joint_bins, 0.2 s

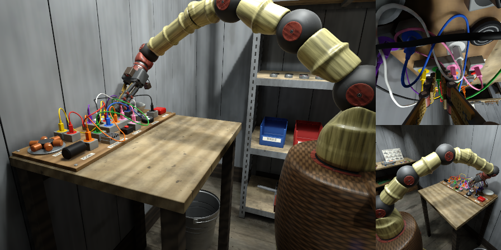R joints 15 50 7 61 47 74 -114, 806 -12 73, 12 69 -71, -99 17 0, 11. Torso joints 87. Base. Camera 191 737 310, 37 -87 -31, -92 -39 0

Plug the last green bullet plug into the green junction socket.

128 130 129 127 128 127 127 0 128 128 128 128
